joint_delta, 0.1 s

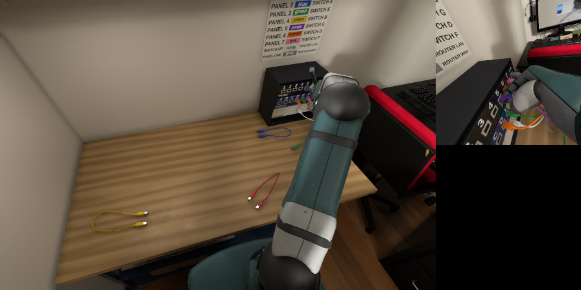R joints 39 46 77 -4 71, 702 -464 1025, 82 7 -57, 4 -100 -7, 0, tips 10 37 124, 17 58 126, 7 45 63. Torso joints 613. Base. Head -15 49. Camera 16 153 1562, 64 -17 -75, -26 -97 0

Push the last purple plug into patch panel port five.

R500500500500500501t500498500i499502500m500500500 B500500500
